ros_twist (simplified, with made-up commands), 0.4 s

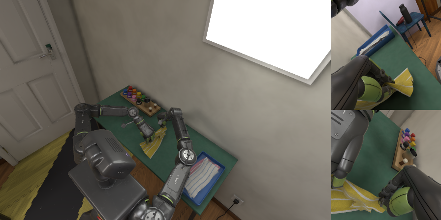R 540 179 100, 0 -4 -100, 14 99 -4, 0, tips 15 35 123, 21 46 124, 5 45 124, -13 47 122, -28 49 109. L 393 166 74, 1 -18 -98, -1 98 -18, 0, tips 14 -38 125, 25 -48 125, 3 -49 125, -13 -47 122, -28 -49 109. Base. Camera -64 -327 1076, 54 43 -72, 66 -75 5

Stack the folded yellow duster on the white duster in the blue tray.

right_twist: {linear: {x: 0.001, y: -0.001, z: 0.007}, angular: {x: 0.00, y: 0.00, z: 0.00}}
right_gripper: {position: 0.000}
right_thumb: {thumb_x: 0.000, thumb_y: 0.000, thumb_z: 0.000}
right_index: {index_x: 0.000, index_y: 0.000, index_z: 0.000}
right_middle: {middle_x: 0.000, middle_y: 0.000, middle_z: 0.000}
right_ring: {ring_x: 0.000, ring_y: 0.000, ring_z: 0.000}
right_little: {little_x: 0.000, little_y: 0.000, little_z: 0.000}
left_twist: {linear: {x: -0.002, y: -0.001, z: 0.007}, angular: {x: 0.03, y: 0.01, z: 0.00}}
left_gripper: {position: 0.000}
left_thumb: {thumb_x: 0.000, thumb_y: 0.000, thumb_z: 0.000}
left_index: {index_x: 0.000, index_y: 0.000, index_z: 0.000}
left_middle: {middle_x: 0.000, middle_y: 0.000, middle_z: 0.000}
left_ring: {ring_x: 0.000, ring_y: 0.000, ring_z: 0.000}
left_little: {little_x: 0.000, little_y: 0.000, little_z: 0.000}
cmd_vel: {linear: {x: 0.000, y: 0.000}, angular: {z: 0.000}}
